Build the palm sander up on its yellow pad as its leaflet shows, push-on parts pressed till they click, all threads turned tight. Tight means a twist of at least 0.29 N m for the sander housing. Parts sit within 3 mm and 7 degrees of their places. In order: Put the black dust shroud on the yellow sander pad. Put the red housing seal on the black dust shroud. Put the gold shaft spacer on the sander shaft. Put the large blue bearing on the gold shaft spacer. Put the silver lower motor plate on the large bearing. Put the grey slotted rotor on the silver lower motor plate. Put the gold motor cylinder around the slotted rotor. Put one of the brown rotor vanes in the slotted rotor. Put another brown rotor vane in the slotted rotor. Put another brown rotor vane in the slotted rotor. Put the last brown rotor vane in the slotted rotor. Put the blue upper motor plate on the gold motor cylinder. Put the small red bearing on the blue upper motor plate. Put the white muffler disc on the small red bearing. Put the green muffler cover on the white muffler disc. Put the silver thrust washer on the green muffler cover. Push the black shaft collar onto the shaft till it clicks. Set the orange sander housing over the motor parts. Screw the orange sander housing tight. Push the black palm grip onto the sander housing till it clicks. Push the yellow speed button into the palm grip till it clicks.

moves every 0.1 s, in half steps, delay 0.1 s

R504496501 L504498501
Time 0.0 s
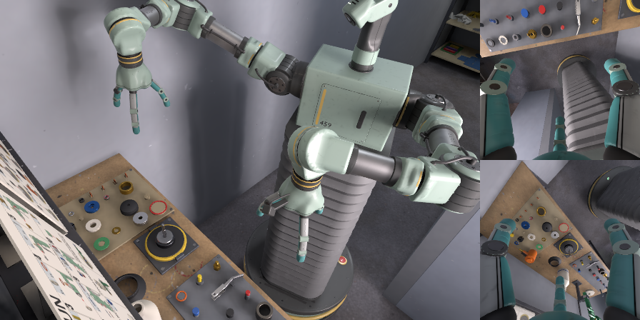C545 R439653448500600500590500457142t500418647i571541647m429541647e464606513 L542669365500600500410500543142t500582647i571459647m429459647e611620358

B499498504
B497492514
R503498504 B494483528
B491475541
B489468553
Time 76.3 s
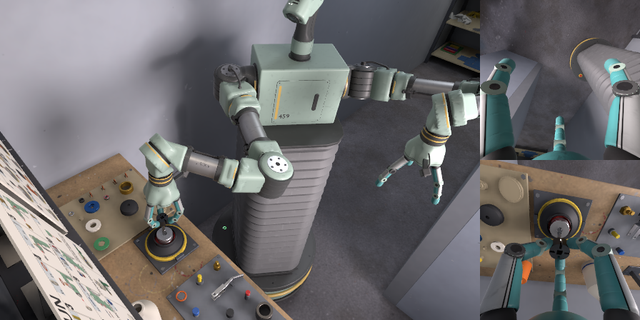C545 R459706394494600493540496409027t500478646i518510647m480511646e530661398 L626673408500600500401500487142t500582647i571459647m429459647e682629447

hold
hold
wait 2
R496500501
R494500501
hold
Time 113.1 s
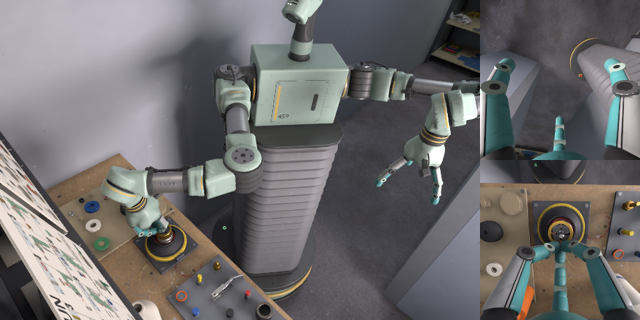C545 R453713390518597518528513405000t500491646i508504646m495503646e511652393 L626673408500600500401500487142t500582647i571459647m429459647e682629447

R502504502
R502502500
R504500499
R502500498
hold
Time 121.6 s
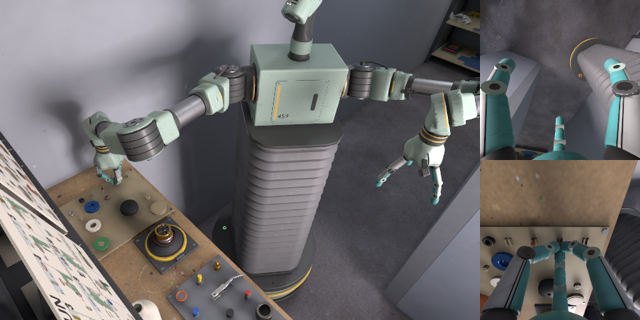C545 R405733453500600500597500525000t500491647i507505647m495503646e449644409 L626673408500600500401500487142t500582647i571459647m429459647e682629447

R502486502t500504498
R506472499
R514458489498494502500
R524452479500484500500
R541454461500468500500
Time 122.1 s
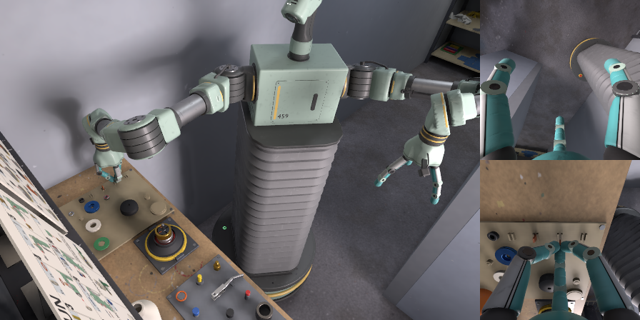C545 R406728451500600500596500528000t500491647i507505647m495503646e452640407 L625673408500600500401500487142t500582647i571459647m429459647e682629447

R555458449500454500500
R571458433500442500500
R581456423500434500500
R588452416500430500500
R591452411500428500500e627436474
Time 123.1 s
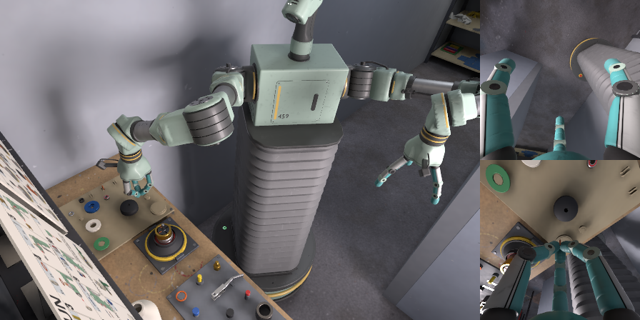C545 R439710419500600500536500593000t500491647i507505647m495503646e496617398 L626673408500600500401500487142t500582647i571459647m429459647e682629447

R589454412500428500500
R589452412500428500500
R585456414500430498500
R574466429500440498500
R557482444500452500500
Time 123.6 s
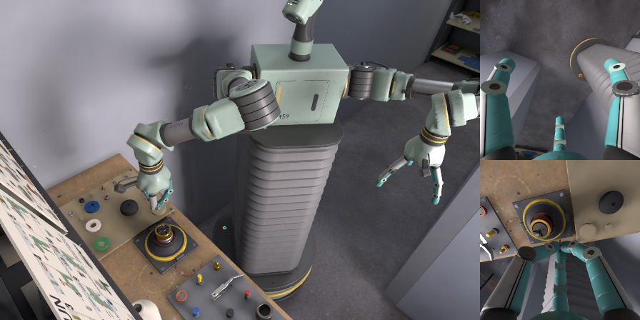C545 R457701401499600500487500599000t500491647i507505647m495503646e519610403 L626673408500600500401500487142t500582647i571459647m429459647e682629447

R534502467500472500500
R515516483
R503516495
hold
hold
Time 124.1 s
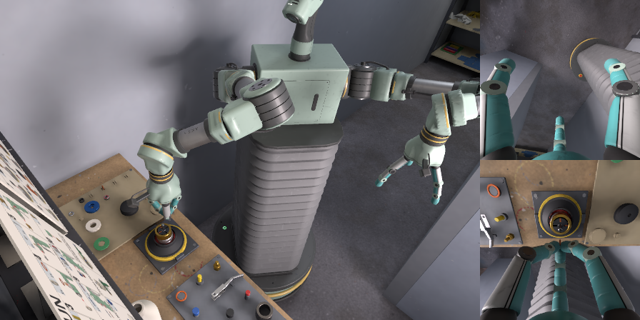C545 R461703397499600500475500597000t500491647i507505647m495503646e523611404 L626673408500600500401500487142t500582647i571459647m429459647e682629447

hold
hold
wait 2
R496500503
hold
hold
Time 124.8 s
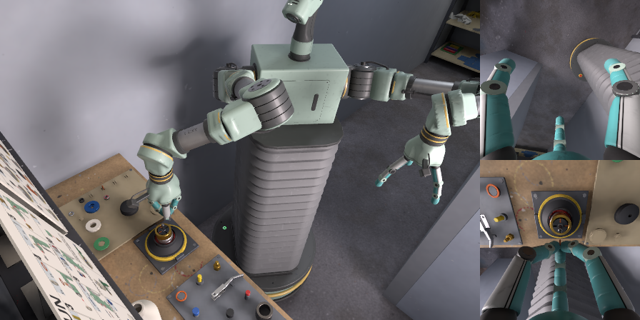C545 R461703397499600500475500597000t500491647i507505647m495503646e522611404 L626673408500600500401500487142t500582647i571459647m429459647e682629447

Rt500505497i495494497m501499499
hold
hold
R500512502491498508500
R503526504483498516500
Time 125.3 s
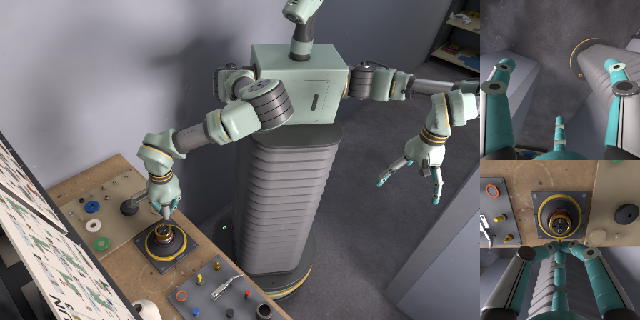C545 R461704397499600499475501597000t500492646i507504647m495503646e523611404 L626673408500600500401500487142t500582647i571459647m429459647e682629447

R507540505474498525500
R505544507471500530500
R503544507476500525500
R502538508485500517500
R499526504
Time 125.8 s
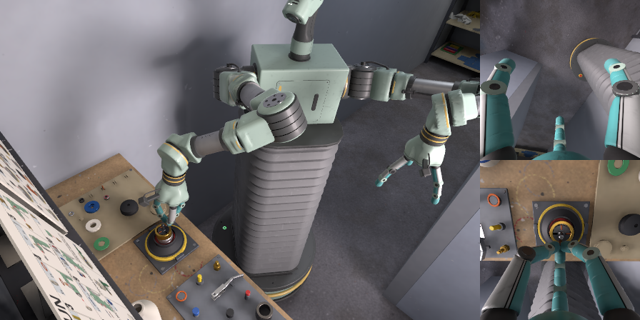C545 R462712397483597483473512596000t500492646i507504647m495503646e532621403 L626673408500600500401500487142t500582647i571459647m429459647e682629447

R497516505e507514497
Re498504498
R495502505
R495500505
hold
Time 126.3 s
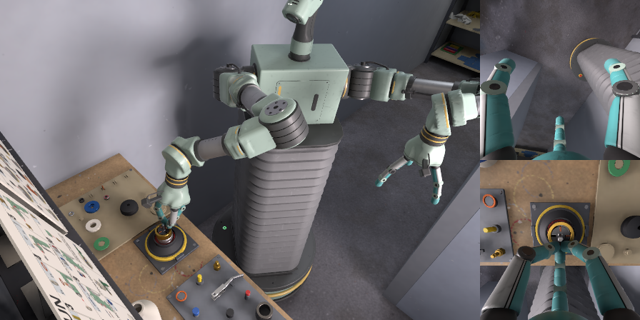C545 R461714398481596482473513595000t500492646i507504647m495503646e532623402 L626673408500600500401500487142t500582647i571459647m429459647e682629447

R499500506
R501500506
R503500504503500495500
R502502502508500490500
R497502496517500482500
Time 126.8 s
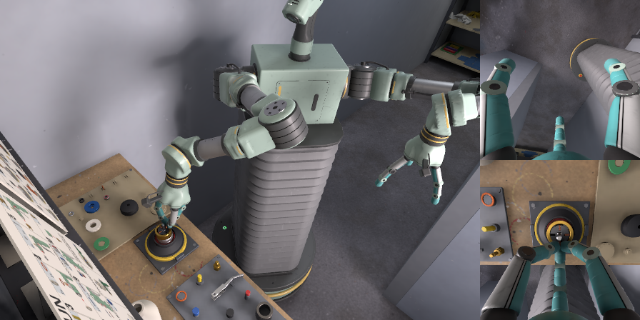C545 R462715398483597483474512596000t500492646i507504647m495503646e531622402 L626673408500600500401500487142t500582647i571459647m429459647e682629447

R493502495522500475500
R491500496519500480500
R491498498512500488500
hold
R498498502
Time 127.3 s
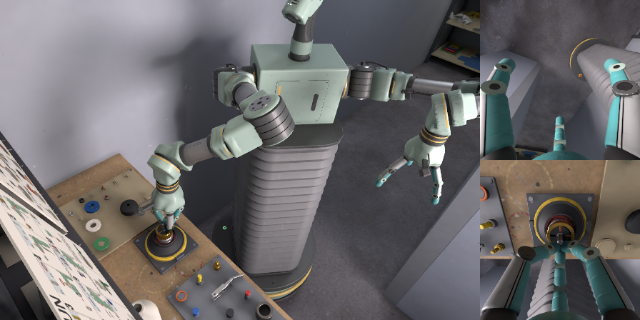C545 R461716397494600494474504597000t500492646i507504647m495503646e524619401 L626673408500600500401500487142t500582647i571459647m429459647e682629447

hold
hold
R498498502505500495500
R496500501512500490500t500504498i496496497
Rt500501500i499499499m501500500
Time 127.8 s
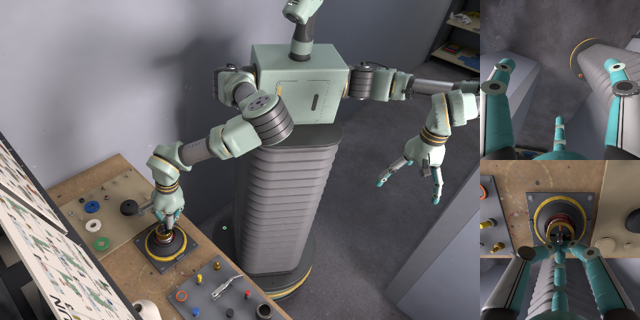C545 R461715397496600497474502597000t500492646i507504647m495503646e522619400 L626673408500600500401500487142t500582647i571459647m429459647e682629447

R496498501507500493500t500499500i501500500m499500500
R498498502t500498500i502501500m498501500
Rt500497500i503501500m497502500
Rt500496500i504502500m496503500
Ri504502500m496503500
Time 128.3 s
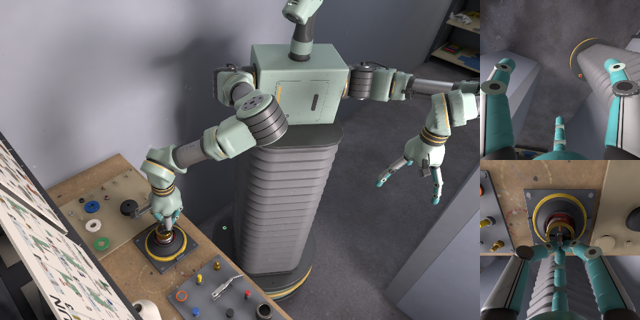C545 R461716397500600500474500597006t500488647i510506647m492505646e520619400 L626673408500600500401500487142t500582647i571459647m429459647e682629447

R498498502m496502501
hold
hold
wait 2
R498484502m499500500
R497468505
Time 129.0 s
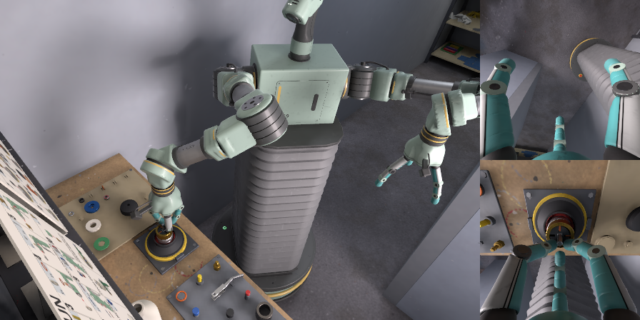C545 R461716397500600500474500597012t500486647i513508647m488507647e520618400 L626673408500600500401500487142t500582647i571459647m429459647e682629447

R484446513
R472434524500504500500t500498500i501500500m498501500
R459444532500520500500
R450464538500538500500
R434492549500556498500
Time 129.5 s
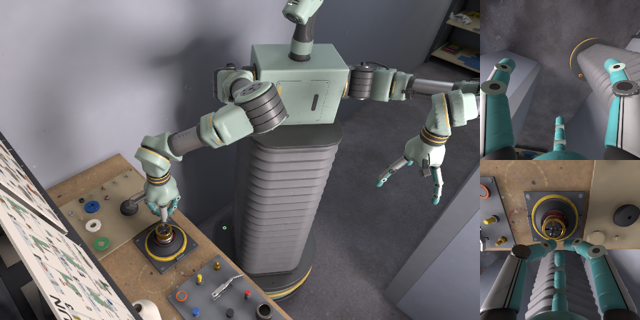C545 R457706401499600500480500598015t500484647i514508647m486507647e516611402 L626673408500600500401500487142t500582647i571459647m429459647e682629447

R420510560500568498500
R406524571500574500500e398532479
R397528579500576500500
R394532583500576500500
R392532584500578500500
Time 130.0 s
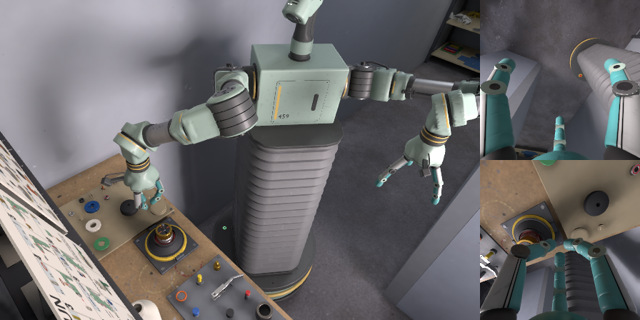C545 R440708413500600500528500596016t500484647i514508647m486508647e496616399 L626673408500600500401500487142t500582647i571459647m429459647e682629447

R392532584500578502500
R391532582500578502500
R392532584500576502500
R394532583500576500500
R394530583500574500500
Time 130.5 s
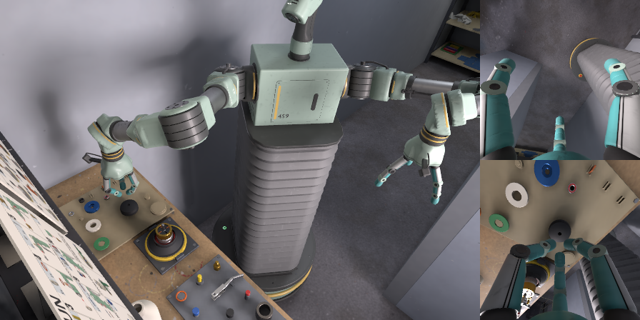C545 R417716429500600500574500568016t500484647i514508647m486508647e470628401 L626673408500600500401500487142t500582647i571459647m429459647e682629447

R399530578500572500500
R415524567500562502500
R435518553500548502500
R458510537500532502500
R476506523498520502500
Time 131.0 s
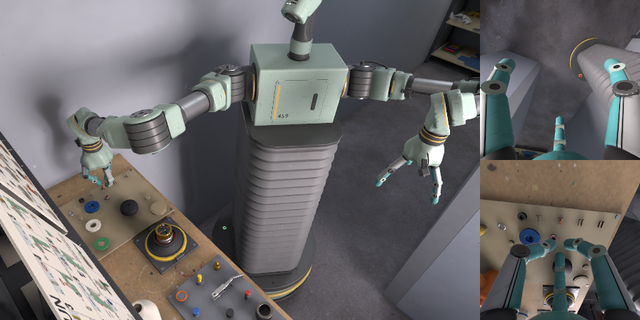C545 R399721443500600500596500529016t500484647i514508647m486508647e452637408 L625673408500600500401500487142t500582647i571459647m429459647e682629447

R488502512
R493500507500506500500
hold
hold
hold
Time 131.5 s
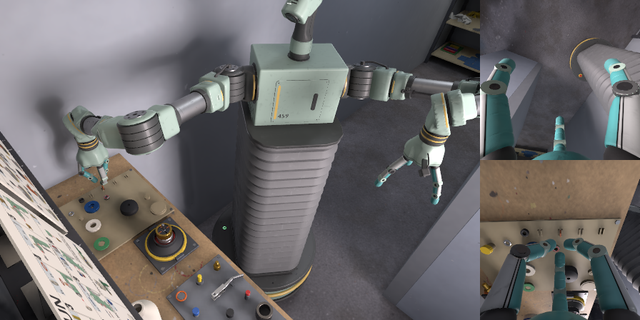C545 R396722445500600500597500522016t500484647i514508647m486508647e450639409 L626673408500600500401500487142t500582647i571459647m429459647e682629447

hold
hold
hold
R505494503
hold
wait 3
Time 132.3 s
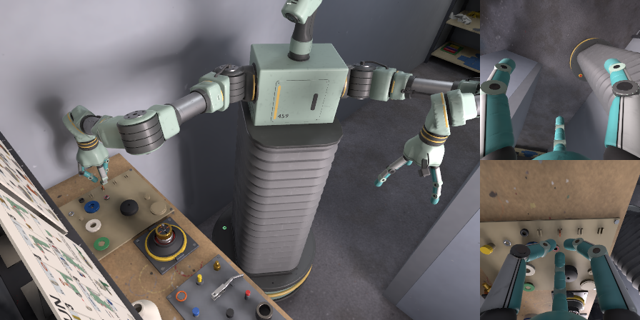C545 R397722445500600500597500522016t500484647i514508647m486508647e450638409 L626673408500600500401500487142t500582647i571459647m429459647e682629447

R502510502500498500500
R502522502500496500500
R501540504
R501550504498496502500
R501548504
R500536502
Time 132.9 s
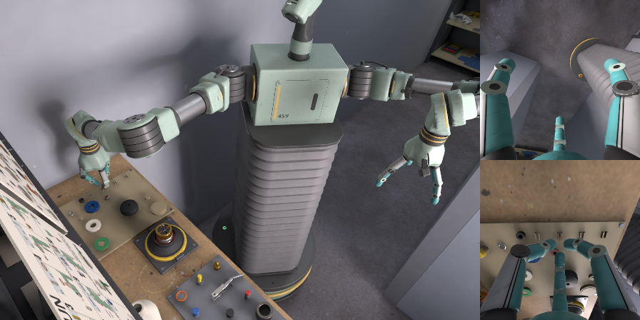C545 R397729445500600500597500525016t500484647i514508647m486508647e449644409 L626673408500600500401500487142t500582647i571459647m429459647e682629447

R500518502500500500500
R502506502
hold
Rt500505500i495498500m504498500
Ri495497500m505498500
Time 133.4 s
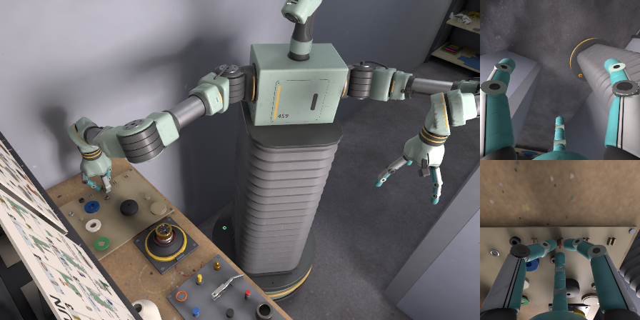C545 R397733445500600500597500525016t500484647i514508647m486508647e449646409 L626673408500600500401500487142t500582647i571459647m429459647e682629447

Rt500505500i495497500m505498500
Rt500505500i494497500m505497500
Rt500505500i494497500m505497500
Ri498499499m505497500
Rt500502499i496497498m502499499
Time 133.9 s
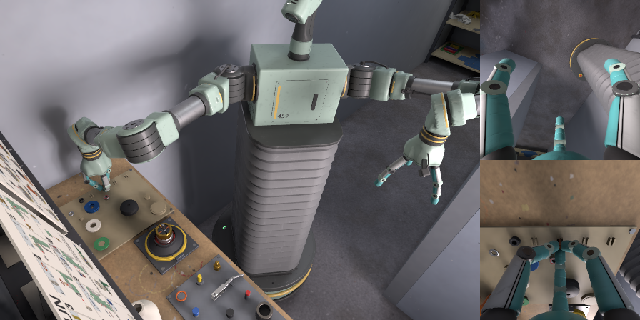C545 R397732445500600500597500525002t500491647i507505648m493504647e449646409 L626673408500600500401500487142t500582647i571459647m429459647e682629447

Rt500505497i492494495m506497496
Rt500506496i490493494m507496495
Rt500507496i490493494
Rt500506497m505497497
Rt500505498i492493495m503498498
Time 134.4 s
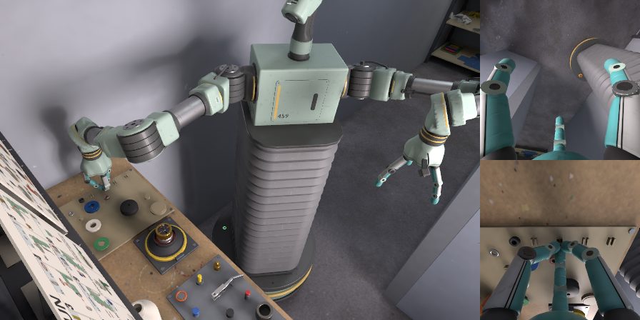C545 R397733445500600500597500525000t500492646i507505648m495503646e449646409 L626673408500600500401500487142t500582647i571459647m429459647e682629447

Rt500504498i493494496m502498499
hold
R500498502m503499499
Rt500505498i493493495
hold
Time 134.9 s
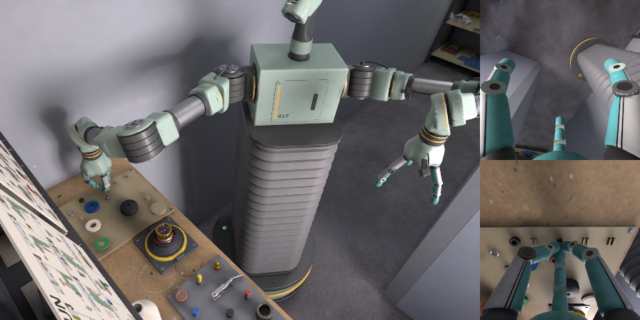C545 R397733445500600500597500525000t500492647i507505648m495503646e449646409 L626673408500600500401500487142t500582647i571459647m429459647e682629447

hold
hold
R502484500
R507470495
R528452478
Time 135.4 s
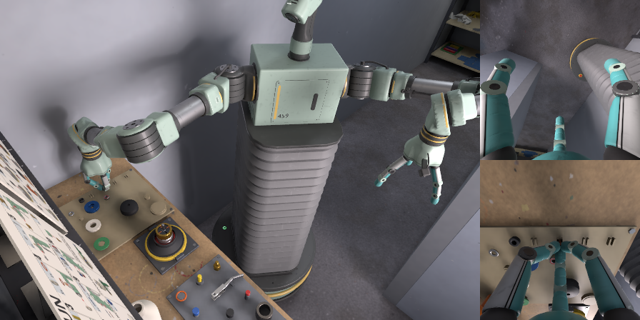C545 R397732445500600500597500525000t500492647i507505647m495503646e450645409 L626673408500600500401500487142t500582647i571459647m429459647e682629447

R555442457
R579440436
R595444423
R602448417
R604452415
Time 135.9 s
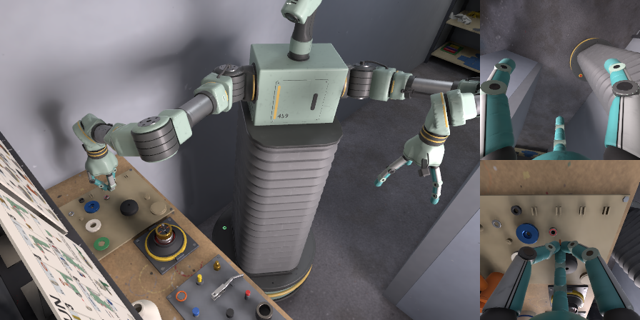C545 R410721434500600500597501525000t500492647i507505647m495503646e468636400 L626673408500600500401500487142t500582647i571459647m429459647e682629447

R604452417
R604454417
R604454415
R604454415e639470494
R604454415i494492496m502499499e637472502
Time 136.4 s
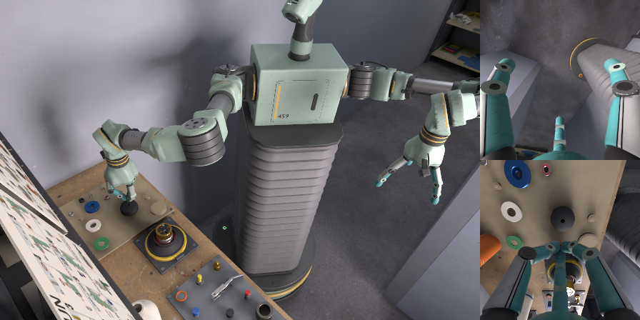C545 R431712416499600500597501525000t500492647i507505647m495503646e496630395 L626673408500600500401500487142t500582647i571459647m429459647e682629447

R604452415e634478509
R602452415
R600454416
R595462421
R584474429
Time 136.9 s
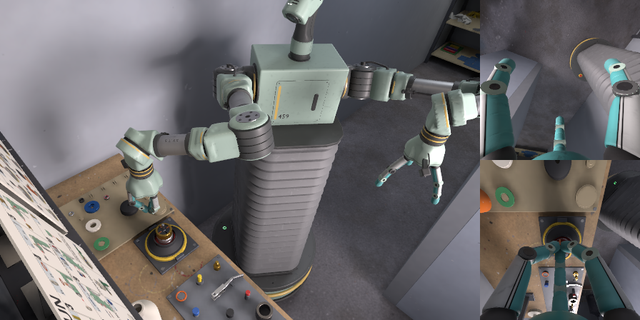C545 R452703399499600500597501525000t500492647i507504648m495503646e522627398 L626673408500600500401500487142t500582647i571459647m429459647e682629447

R556494453
R528512476
R509516494
hold
hold
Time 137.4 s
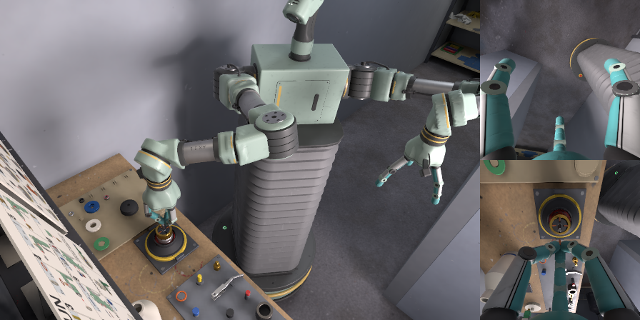C545 R461703391500600500597500525000t500492647i507504648m495503646e529629399 L626673408500600500401500487142t500582647i571459647m429459647e682629447

hold
hold
R500506500505500505500
R500516498510500510500
R501528496518502517500
R501536496523502522500
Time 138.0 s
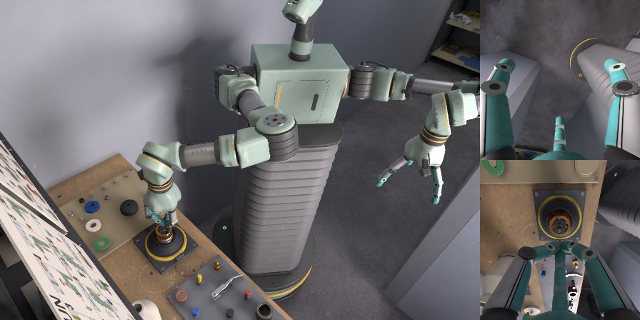C545 R461705391497600503597503525000t500492647i507504648m495503646e532634399 L626673408500600500401500487142t500582647i571459647m429459647e682629447

R501538496525504524500
R501538496523502522500
R502532498515502515500
R500528500
R498518502
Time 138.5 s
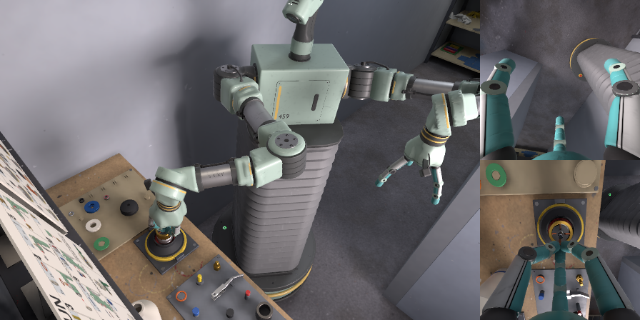C545 R461712390483597518596513524000t500492647i507504648m495503646e538647400 L626673408500600500401500487142t500582647i571459647m429459647e682629447

R498512502
hold
R501502504
hold
R501502506
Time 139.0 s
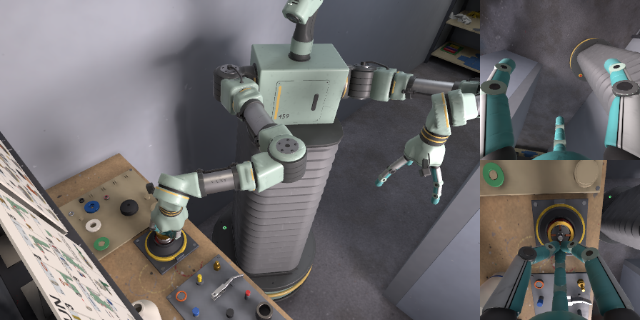C545 R462714390482597518596513524000t500492647i507504648m495503646e538648400 L626673408500600500401500487142t500582647i571459647m429459647e682629447

R500502502
R500500500
R500500498497500496500
R498500500492500491500
R494500503482500483500
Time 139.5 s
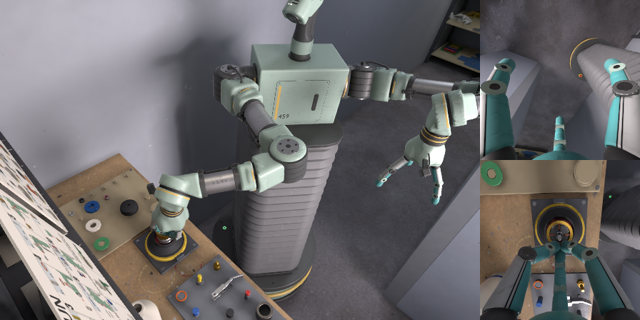C545 R462715390483597518596513524000t500492647i507504648m495503646e538648400 L626673408500600500401500487142t500582647i571459647m429459647e682629447

R491500508475500478500
R491500508478500482500
R495500505486500489500
R496498503e487488496
hold
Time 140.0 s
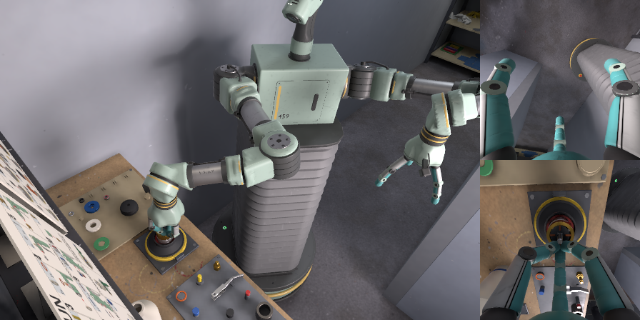C545 R461715390494600506597505523000t500492647i507504648m495503646e532643398 L626673408500600500401500487142t500582647i571459647m429459647e682629447

hold
hold
R496500503495500493500i493493495m501499499
R497500505488500488500t500504498i494495497
Rt500501499i498498499m501500500
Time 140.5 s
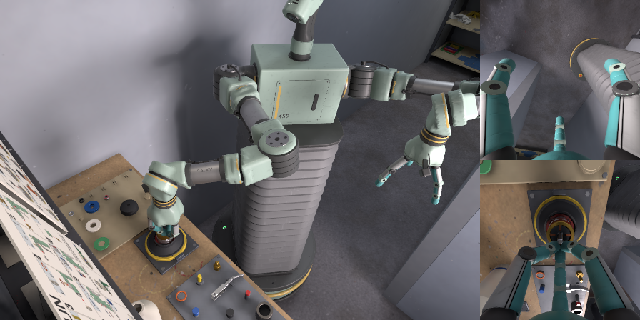C545 R461715390496600504597503523000t500492647i507504648m495503646e530641398 L626673408500600500401500487142t500582647i571459647m429459647e682629447

R498500502493500493500t500499500i501500500m500501500
Rt500498500i502501500m498501500
Rt500497500i504502500m497502500
Rt500496500i505503500m496503500
Rt500495499i507504499m495503500
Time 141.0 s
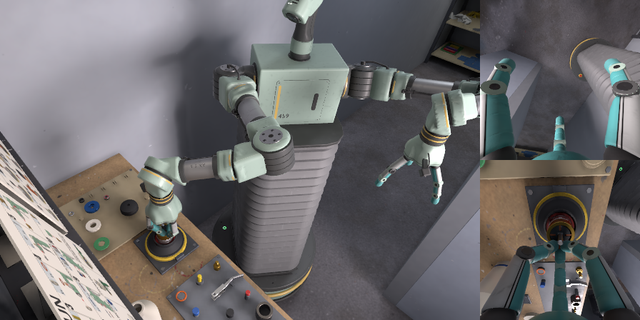C545 R461716390500600500597500523004t500488647i508505647m493504646e529639397 L626673408500600500401500487142t500582647i571459647m429459647e682629447

Rt500495499m495502500
hold
Rt500501500i501500500
Ri499499500
Ri498499500
